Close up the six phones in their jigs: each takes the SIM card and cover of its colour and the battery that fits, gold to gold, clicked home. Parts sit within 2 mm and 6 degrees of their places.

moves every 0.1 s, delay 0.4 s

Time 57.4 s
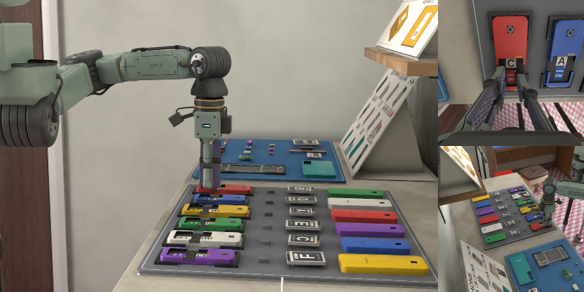C512 R498586592499600500488500401019e426533643

R495500495502500517500e527482486
R496502497502500516500
R499503498502500514500
R500504499501500509500
R500504499
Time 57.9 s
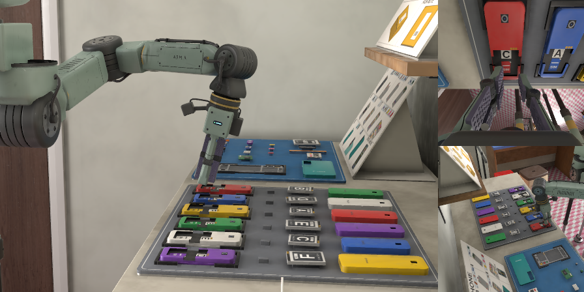C512 R496584590468595503490500401025e441523636

hold
R499502499
R498502499
R496502499
R497502499
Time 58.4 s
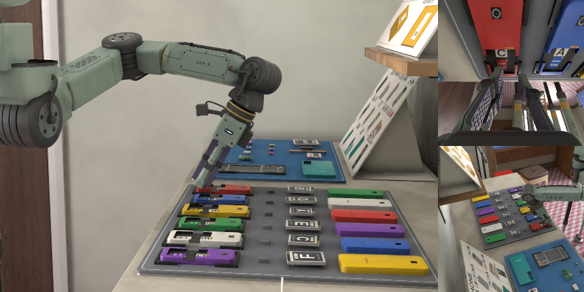C512 R495585589453588505490500400025e448524634

R498501498
R499501497
R499501497
R500498498
R501495500
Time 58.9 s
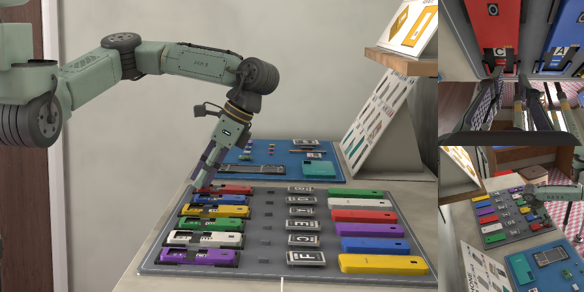C512 R494585588453588505490500401025e447524634

R505493507499500497500
R508493513499500494500
R507495512499500494500
R505497507500500495500
Re495496501
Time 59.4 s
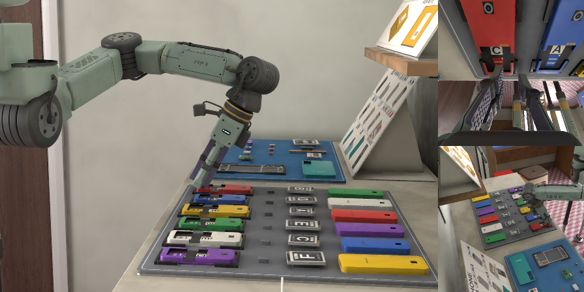C512 R495584588453588505490500401025e447524634

R500500501500500499500
hold
hold
R508497499500500498522
R517495498499500495500
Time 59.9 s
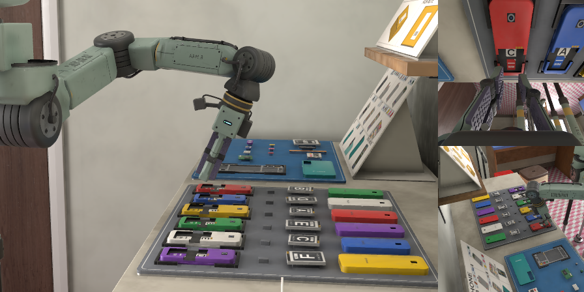C512 R497582592461592504490500400025e443522636

R532497496499501491500
R544501495499501487500e517502493
R551502494498502485500e518503492
R552502495498502485500e518506493
R552503495498501485500e517506493
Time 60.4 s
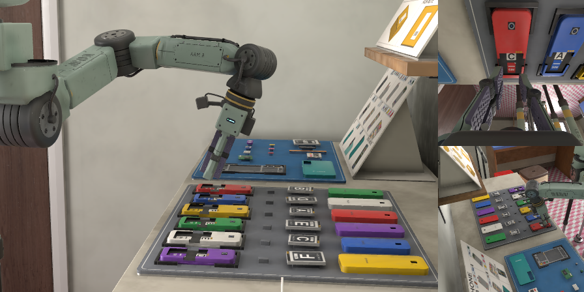C512 R502581592466594503490500401033e446523635

R551503495498501485500
R546502495498501485500
R540500495499501487500
R528501497499501491500
R517503498499501494500e504502498
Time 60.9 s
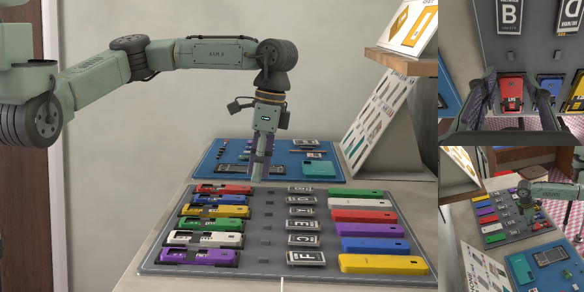C512 R530582589491600501487500401047e456526630

R508504500
R503503500
hold
hold
hold
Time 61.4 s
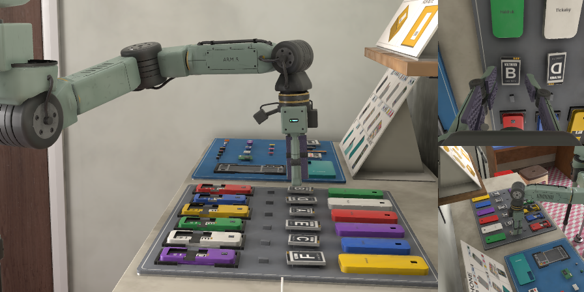C512 R546583588508600499485500401047e460529629

R499503500
R499506500500501500493
R500507500
R500507500500500500500
R500505500
R500504500
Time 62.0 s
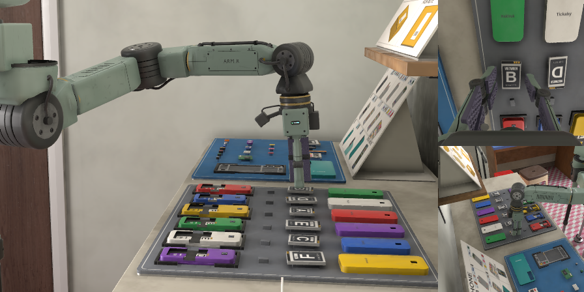C512 R546585588508600499485500401047e460530629

hold
hold
R500500500500500500491
hold
hold
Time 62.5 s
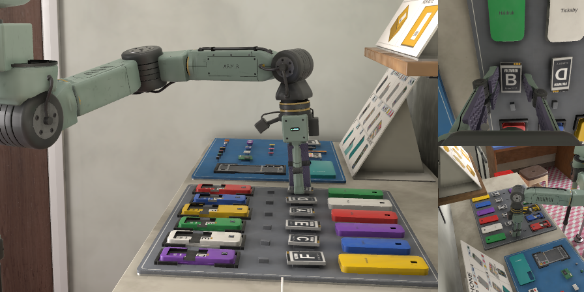C512 R546588588508600499485500401040e460531629

hold
hold
hold
R500494500
R499489499
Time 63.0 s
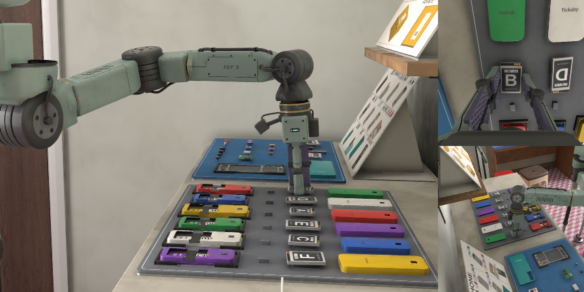C512 R546588587508600499485500401034e460531629

R495487494
R488488487
R477493475500499501500e495489500
R468498465500499502500e495489500
R463500459501499502500e497491499
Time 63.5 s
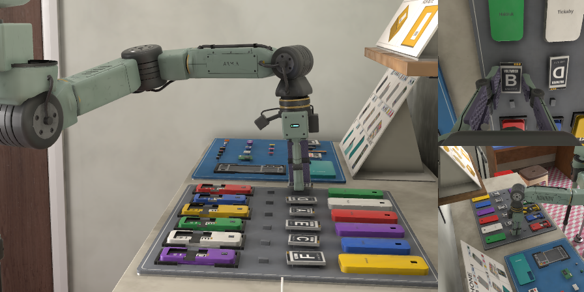C512 R545584586508600498485500401033e460530629

R463500460500499502500e499492498
R462501458500499503500
R463500459500499503500
R463500459500499502500
R462500459499498502500e509490489
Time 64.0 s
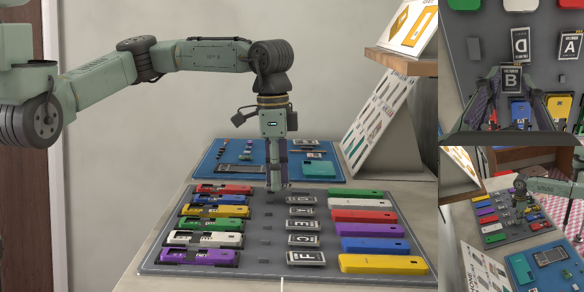C512 R529582568506600500486500401033e458524629

R463501459499498503500e511488487
R464500459e515492485
R467500463500499502500e521506486
R472500470500499502500e521511488
R480501477
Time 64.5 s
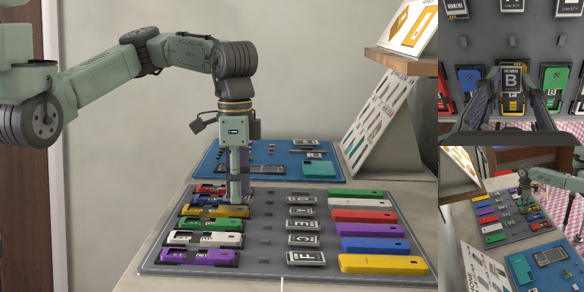C512 R508582546503600500489500401033e462519624

R488502486
R495503494
R499504498
R500504500499500501500
R500502500
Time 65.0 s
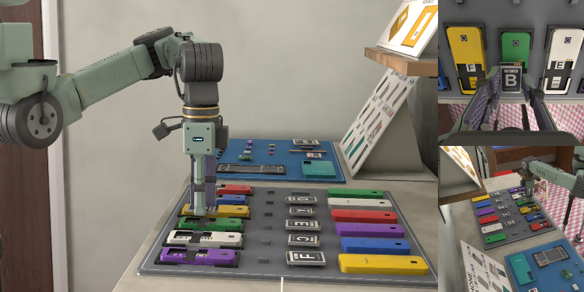C512 R495583531501600500491500400033e470521618

hold
hold
R501502500
R501504500
R500504500
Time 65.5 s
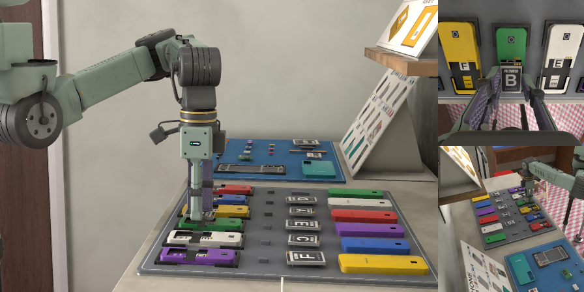C512 R495584531500600500491499400033e471522618

R500504500
R501503500
hold
hold
R500500499501500500504
hold
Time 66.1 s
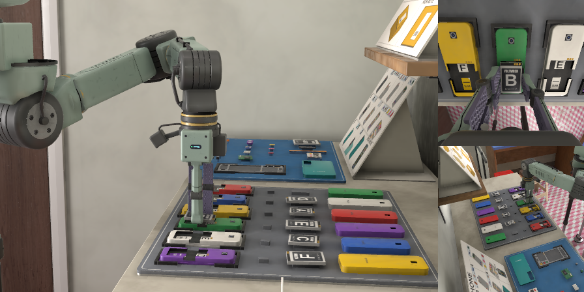C512 R495586531500600500491499400033e471523618

R500500500500500500500
hold
hold
hold
R500498500
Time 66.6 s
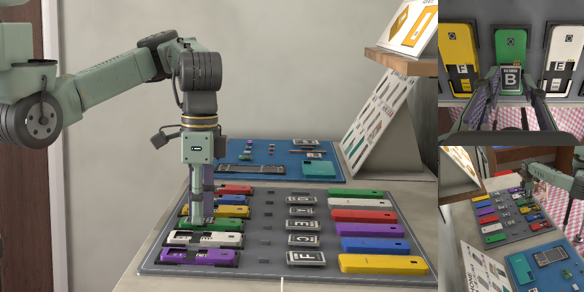C512 R495586530500600500491500400038e472522618

R500496500
hold
R500499500
R501499500500500500478
hold
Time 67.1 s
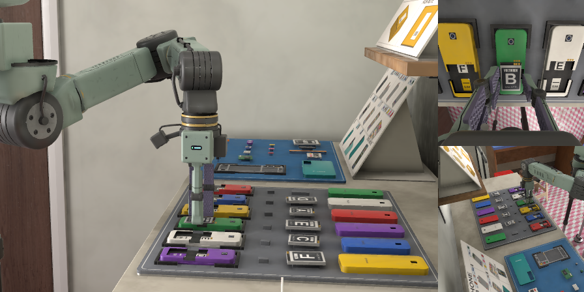C512 R495585531500600500491500400038e471522618

R500500500
hold
hold
hold
hold
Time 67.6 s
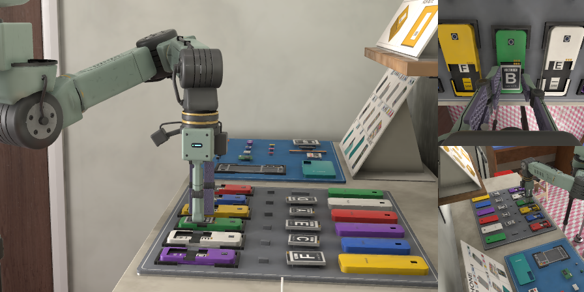C512 R496585530500600500491500400027e471522618

R500502500
R500505500
R500507500
R500508500
R500512500
R500514500
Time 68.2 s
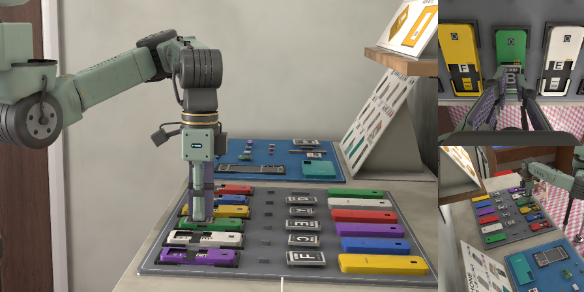C512 R496586531500600500491500400016e472523618

R500515500
hold
R500509500
R500503500e498497501
R500502500
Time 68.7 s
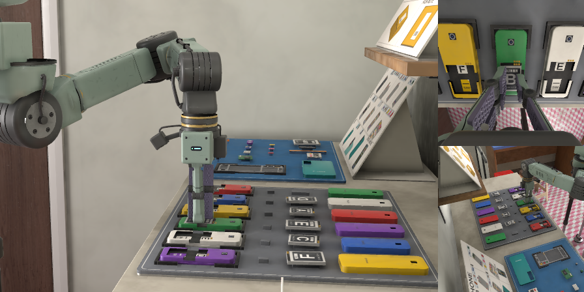C512 R496586531500600500491500400016e472523618

hold
R500502500
hold
R500501500
R500497500
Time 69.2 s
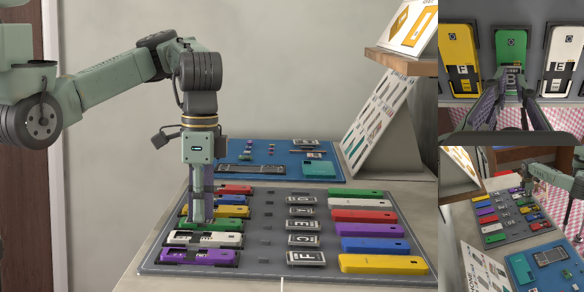C512 R496586530500600500491500400016e471522618

R501492500500500500535
R506491500
R515492499500500499500
R529495497500500498500
R541498495500500498500
R547500494500500497500e515502485
R547500494500500497500e514501485
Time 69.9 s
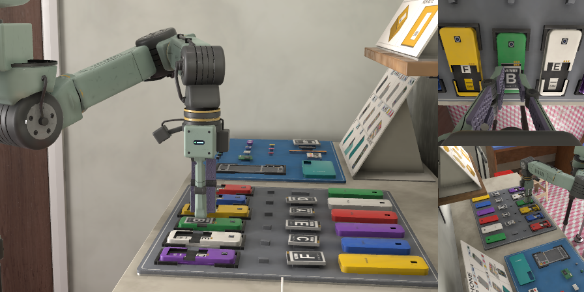C512 R499583530500600500491500400030e472521617

R547499495499500497500e514502484
R547500495499500496500e514504484
R543501496e513504484
R535501496500500497500
R526502497
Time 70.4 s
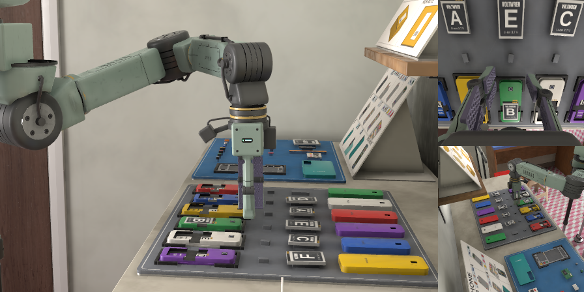C512 R523582528504600499491500400051e480523609

R516504498500500498500
R507504499
R502503499
hold
hold
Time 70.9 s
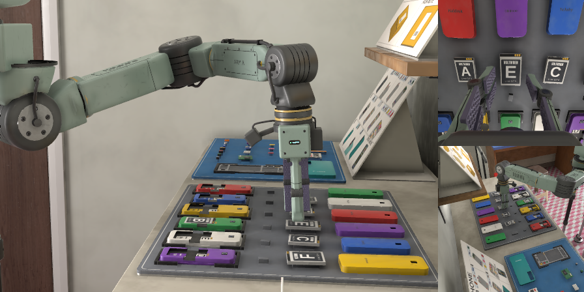C512 R540583526508600499491500400051e485525602

hold
R500503501
R500505501500500500493
R500507500
R500507500
R500506500
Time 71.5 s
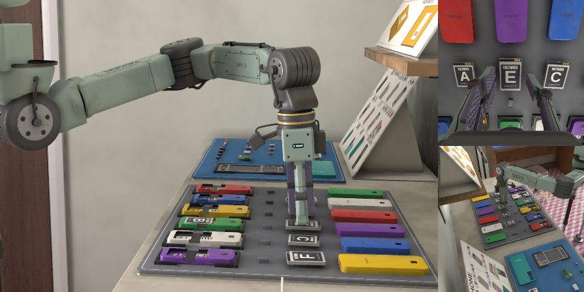C512 R540584526508600499491500400051e485526602

R500504500
hold
hold
R499500500500501500491
hold
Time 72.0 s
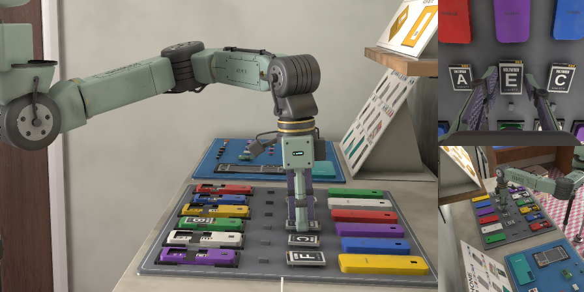C512 R540587526508600499491500400044e486528603

R500500500
hold
hold
hold
R500494500
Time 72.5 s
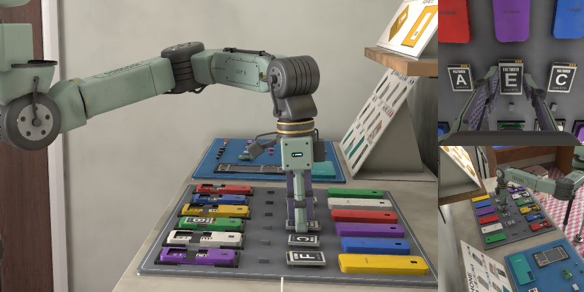C512 R540588526508600499490500401038e486528603

R499489499
R493487498e497490500
R484489495e496489501
R470493490500500502500e495492504
R456497486500500503500e496493502
R450500484501500503500e497495502
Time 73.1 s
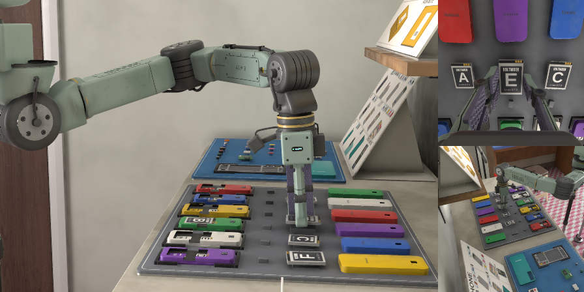C512 R539584526508600499490500401037e485525603

R448501483500499504500e498494500
R450501483500499504500e499493497
R451501484500500504500e501494495
R455501485e502496494
R462500487500500503500e503496493
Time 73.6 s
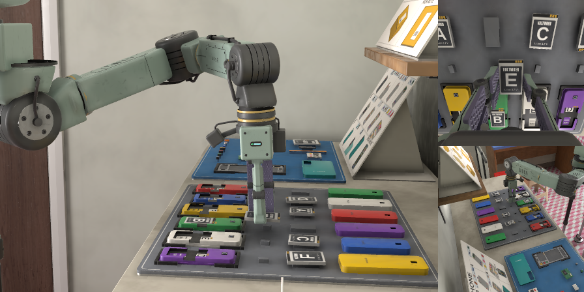C512 R516582518505600500490500400037e483521604

R473501491
R484501494
R492503497
R498504499
R500504500
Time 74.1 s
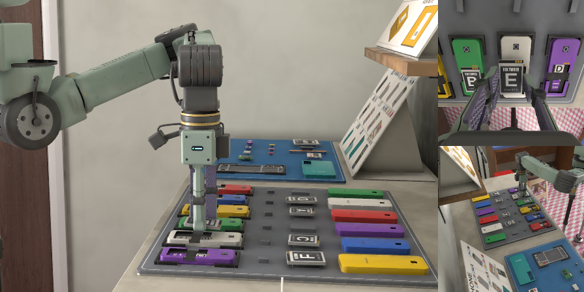C512 R495583511500600500490500400037e484518601

hold
R500501500
hold
hold
hold
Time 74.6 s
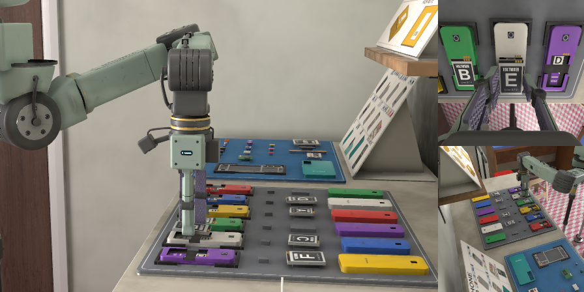C512 R492584510500600500490500400037e484519600

R500502500
R500504501
R500504501
R501503500
R501502499
R501502499
R501501500
R501500500500500500510
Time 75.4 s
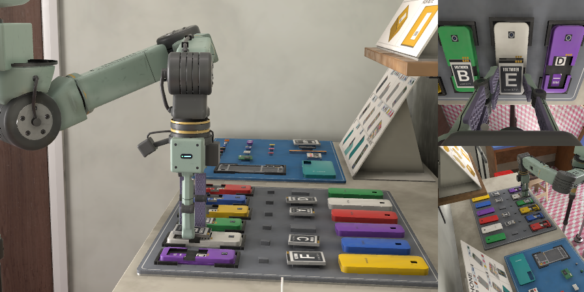C512 R493586510500600500490500400037e485520600

R501501500500500500504
hold
hold
hold
hold
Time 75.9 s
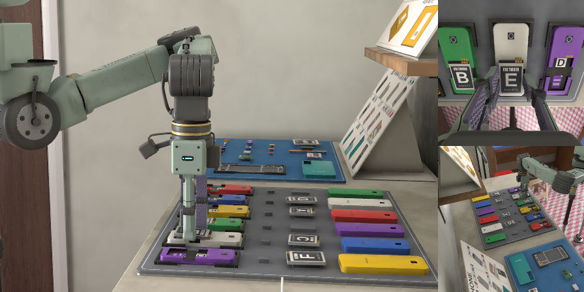C512 R493586510500600500490500400041e485520600

R499498500
R499495500
R500496500
hold
hold
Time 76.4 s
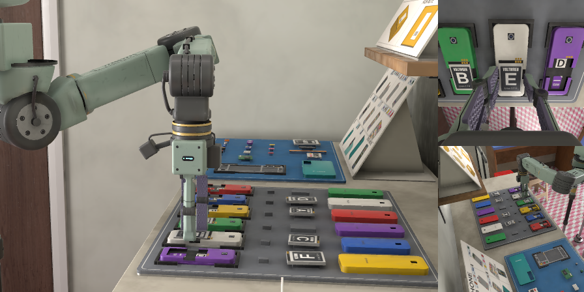C512 R493586510500600500490500400042e485520600

R500500500500500500478
hold
hold
hold
hold
hold
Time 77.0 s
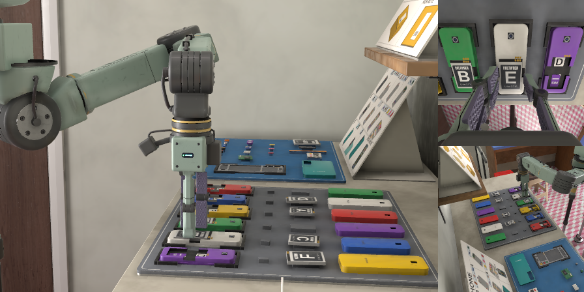C512 R493585510500600500490500400040e485520600

R500501500
R500504500
R500506500
R500508500
R500510500
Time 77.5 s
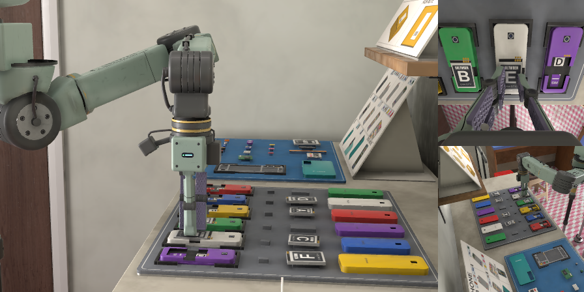C512 R493585510500600500490500400020e485520600

R500513500
R500515500e501503499
R500516500
R500512501
R500505501
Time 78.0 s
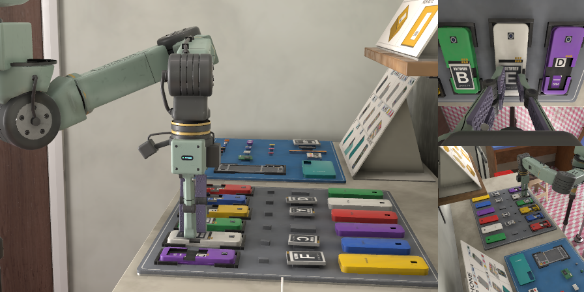C512 R493586510500600500490500400020e485521600

R500502500
R500502500
hold
hold
R500497500
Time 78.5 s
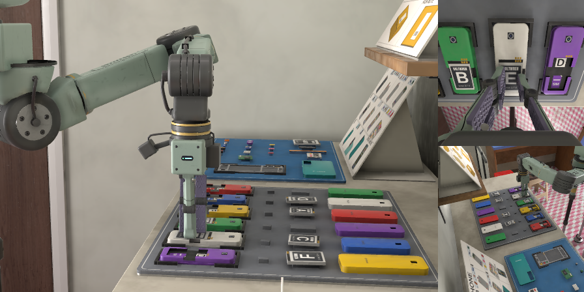C512 R493586510500600500490500400020e485520600

R501492500500500500531
R507490500
R515493499
R530496497500501499500e504499494
R542498495500502497500e506501491
R547499494500502497500e508504489
